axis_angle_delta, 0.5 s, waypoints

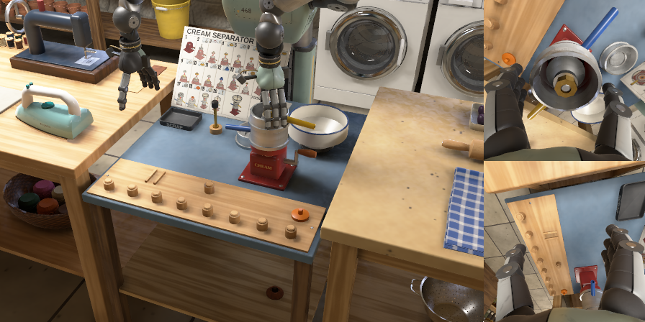R 516 -260 240, 0 0 -100, -100 8 0, 126, tips 0 -74 145, 23 72 147, 0 72 147, -23 72 147. L 441 135 223, 1 2 -100, -83 -56 -2, 126, tips 0 73 145, 23 -72 147, 0 -72 146, -23 -72 147. Base. Camera 1735 573 1010, -76 -31 -58, -37 93 -1

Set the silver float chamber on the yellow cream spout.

right position: 0.0 0.0 12.8; rotation: 0.82 -0.54 0.18 0.1; thumb: 0.0 0.0 0.0; index: 0.0 0.0 0.0; middle: 0.0 0.0 0.0; ring: 0.0 0.0 0.0
left position: 0.0 0.0 12.8; thumb: 0.0 0.1 0.0; index: 0.0 0.1 0.0; middle: 0.0 0.0 0.0; ring: 0.0 0.0 0.0
base: 0.0 0.0 0.0
